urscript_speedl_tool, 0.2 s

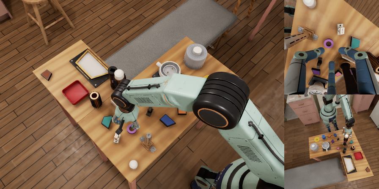R -44 969 371, 0 100 0, -68 0 74, 44, tips 0 -30 146, 26 15 147, -26 15 147. Base. Camera 1084, 1 89 46, 100 -2 0

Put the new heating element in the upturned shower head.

speedl(in_tool([0.202, -0.002, 0.052, 0.04, -0.01, -0.17]), a=5)
rq_move(175)
set_thumb([0.000, 0.000, 0.000])
set_index([0.000, 0.000, 0.000])
set_middle([0.000, 0.000, 0.000])
set_base([0.000, 0.000, 0.00])
